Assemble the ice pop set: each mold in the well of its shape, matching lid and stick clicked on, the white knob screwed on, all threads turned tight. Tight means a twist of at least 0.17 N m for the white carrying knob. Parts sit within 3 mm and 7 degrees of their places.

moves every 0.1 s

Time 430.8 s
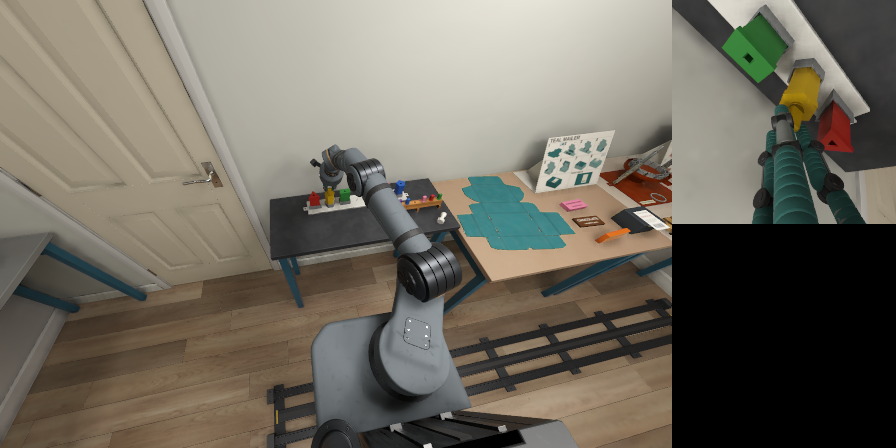C552 R493690453492589544518545412027e521604369 E491552

hold
hold
hold
hold
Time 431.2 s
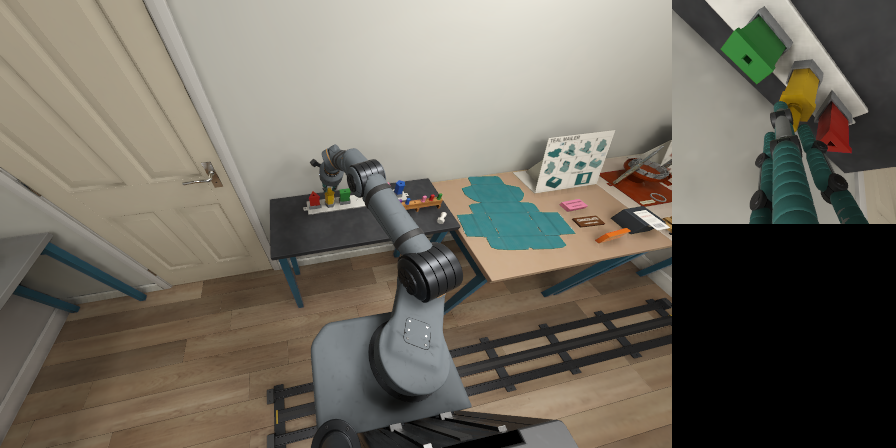C552 R493690453492589544518545412031e521605369 E491552

hold
R500492500
R500482500
R503471500
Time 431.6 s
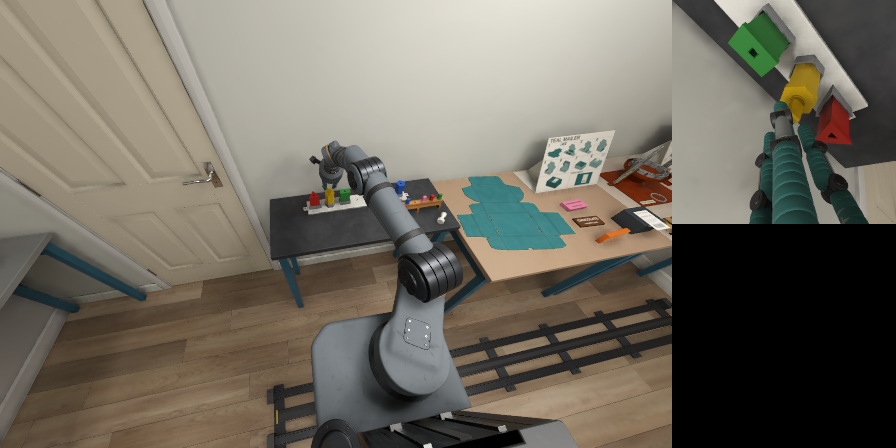C552 R493686453492589544518545412031e521602369 E491552

R509466498
R526472496
R542483494
R552493493
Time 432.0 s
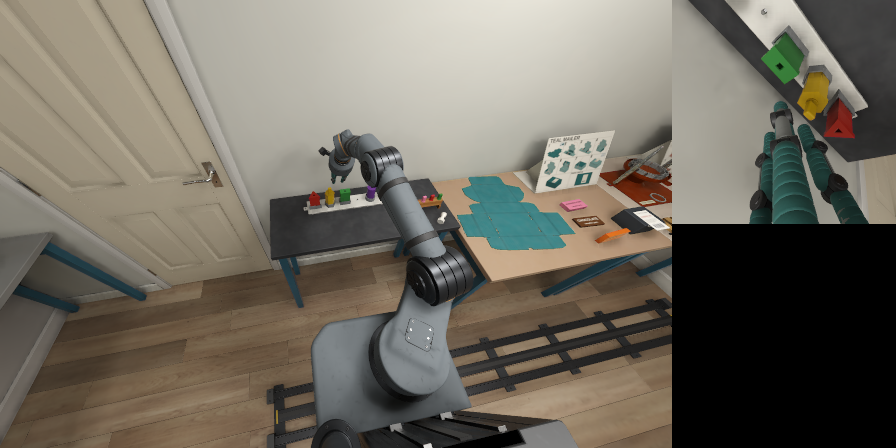C552 R506674451492589545518545413031e529592366 E491552

R552498492
R552500492
R552500492e537494490
R553500492
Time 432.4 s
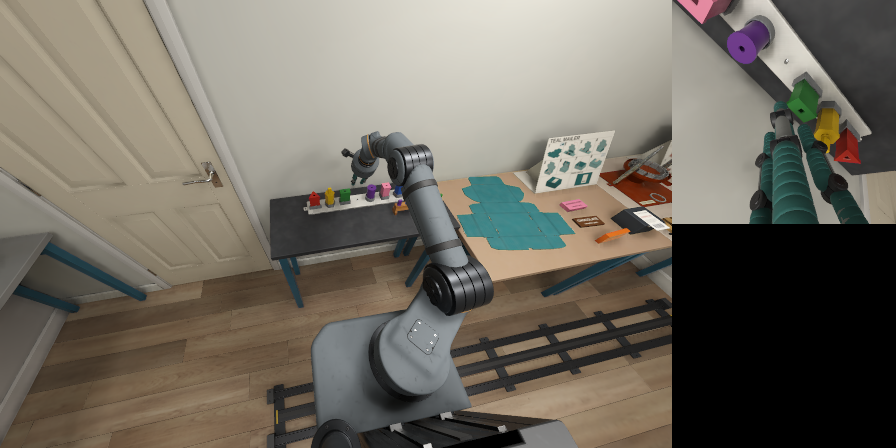C552 R529675447492589545518545413031e545588361 E491552

R553500491
R551500492
R551500492
R552500492
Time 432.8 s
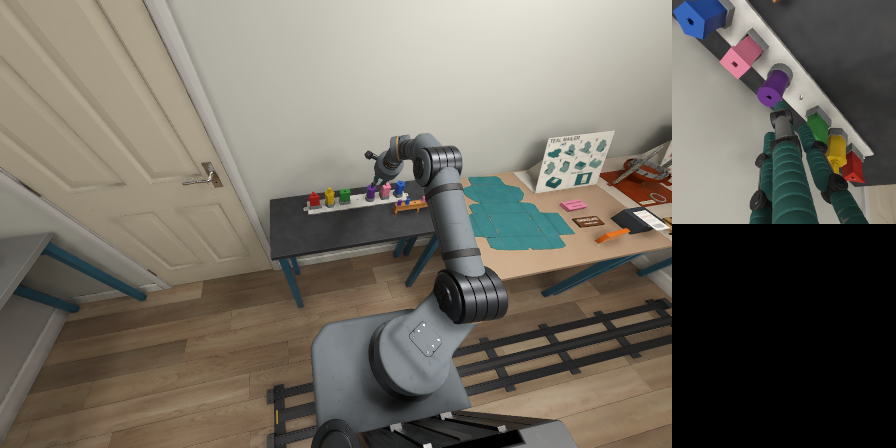C552 R552675443492589544518545412031e560585357 E491552

R553500492500501500500
R553500493
R551502493e531506492
R543514493
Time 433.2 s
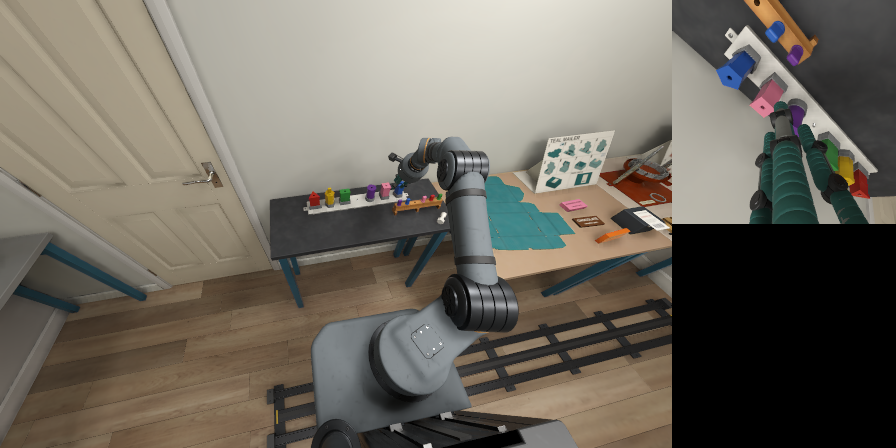C552 R574675440492589545517545412031e573586354 E491552

R532528494
R518533498
R507530500
R502524500
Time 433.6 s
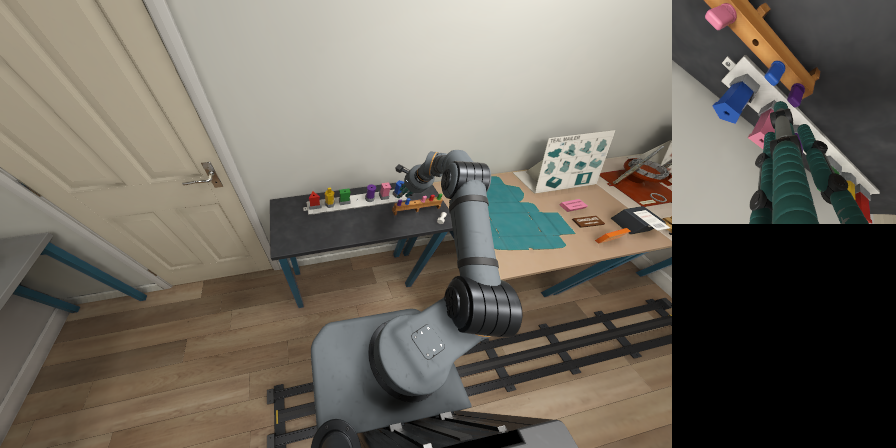C552 R581688439492589544517545412031e579594354 E491552

R502517499
R501509499
hold
hold
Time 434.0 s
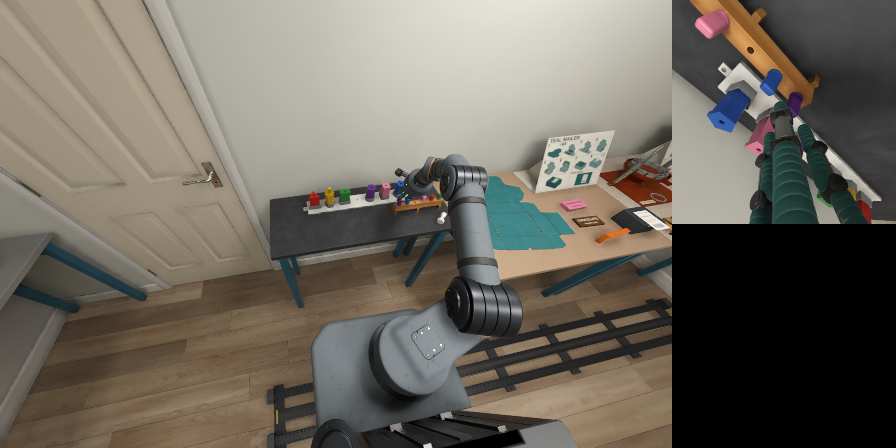C552 R581692439492589544517545412031e580597355 E491552

hold
R499505501
R498511502
R498513505500500501500
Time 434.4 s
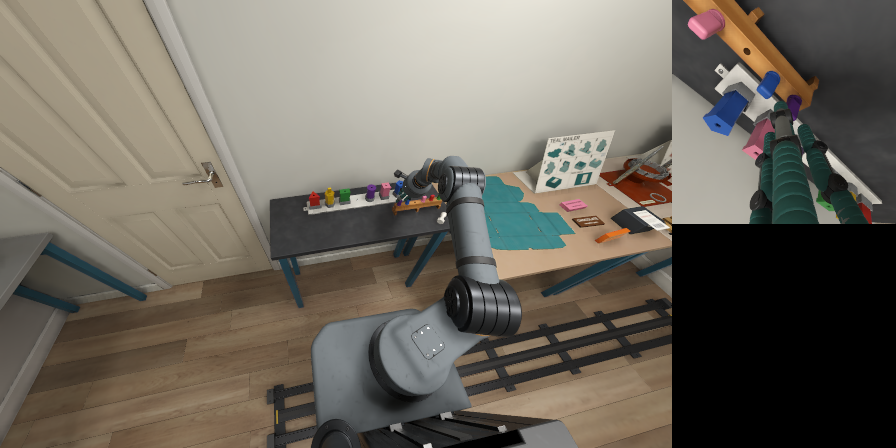C552 R580695439492589544517545412031e579599356 E491552

R498512506
R499510506500500500500
R499508504500500500479
R499505503
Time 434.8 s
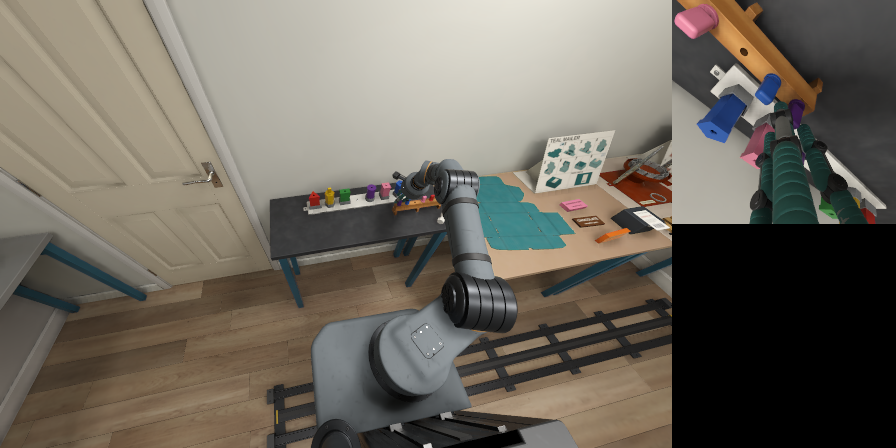C552 R580699441491589544517545412028e579603358 E491552

R500504501
hold
hold
hold
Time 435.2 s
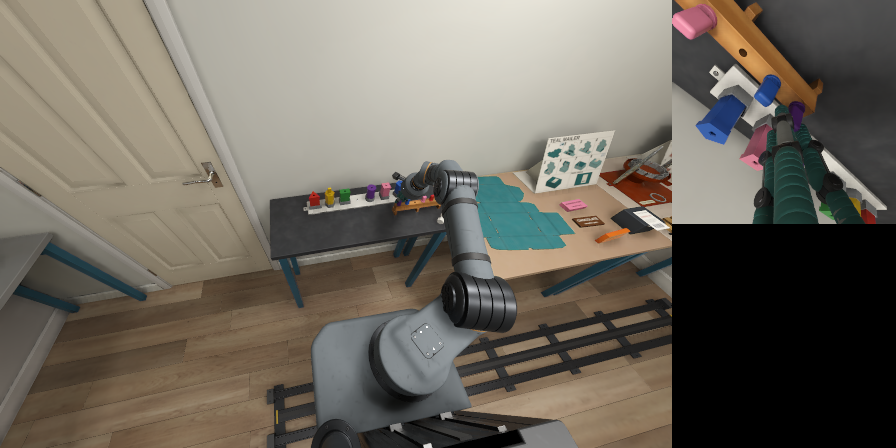C552 R580699442491589544516545412022e579604359 E491552

hold
hold
hold
hold
